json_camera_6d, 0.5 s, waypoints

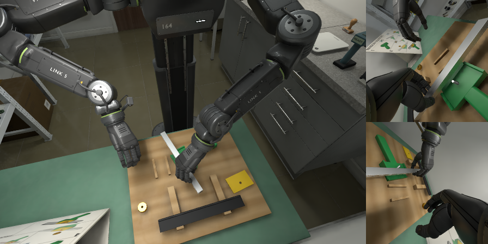R -163 105 568, -12 80 58, 71 48 -52, 38, tips 12 14 105, 17 65 106, 4 65 105, -11 65 102, -23 67 92. L 17 158 581, 14 76 63, 90 -37 24, 13, tips 12 -27 104, 17 -53 105, 3 -53 105, -10 -49 102, -23 -49 92. Base. Camera 613, -2 -61 -79
{"right": {"position": [-0.163, 0.105, 0.568], "rotation": [0.696, -0.349, 0.628, 0.707, 0.483, -0.516], "gripper": 0.038, "thumb": [0.012, 0.014, 0.105], "index": [0.017, 0.065, 0.106], "middle": [0.004, 0.065, 0.105], "ring": [-0.011, 0.065, 0.102], "little": [-0.023, 0.067, 0.092]}, "left": {"position": [0.017, 0.158, 0.581], "rotation": [-0.420, -0.533, 0.735, 0.897, -0.369, 0.244], "gripper": 0.013, "thumb": [0.012, -0.027, 0.104], "index": [0.017, -0.053, 0.105], "middle": [0.003, -0.053, 0.105], "ring": [-0.010, -0.049, 0.102], "little": [-0.023, -0.049, 0.092]}, "base": [0.000, 0.000, 0.000]}

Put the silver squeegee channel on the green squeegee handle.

{"right": {"position": [-0.163, 0.105, 0.568], "rotation": [0.696, -0.349, 0.627, 0.707, 0.483, -0.517], "gripper": 0.038, "thumb": [0.012, 0.014, 0.105], "index": [0.017, 0.065, 0.106], "middle": [0.004, 0.065, 0.105], "ring": [-0.011, 0.066, 0.102], "little": [-0.023, 0.066, 0.092]}, "left": {"position": [0.017, 0.167, 0.590], "rotation": [-0.441, -0.537, 0.719, 0.894, -0.334, 0.299], "gripper": 0.000, "thumb": [0.012, -0.046, 0.097], "index": [0.017, -0.041, 0.101], "middle": [0.003, -0.047, 0.103], "ring": [-0.010, -0.047, 0.102], "little": [-0.023, -0.049, 0.092]}, "base": [0.000, 0.000, 0.000]}
